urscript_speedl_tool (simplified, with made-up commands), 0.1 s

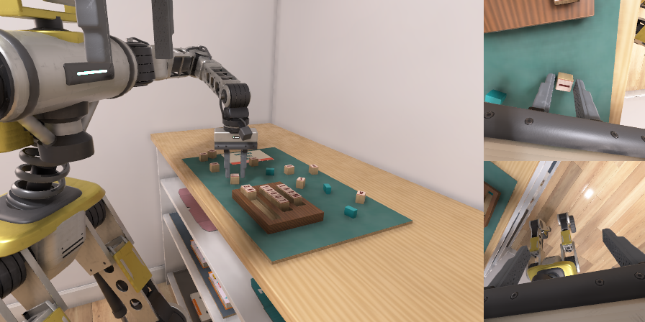R -110 4 360, 0 100 0, -26 0 -97, 110. L -13 326 825, 0 100 0, -100 0 -7, 30. Base. Camera 365, 1 33 94, 100 -2 0

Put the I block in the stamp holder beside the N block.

right: speedl(in_tool([0.000, 0.000, 0.000, 0.00, 0.00, 0.00]), a=5)
right: rq_move(0)
left: speedl(in_tool([0.000, -0.002, 0.004, 0.00, 0.00, 0.00]), a=5)
left: rq_move(186)
set_base([0.000, 0.000, 0.00])
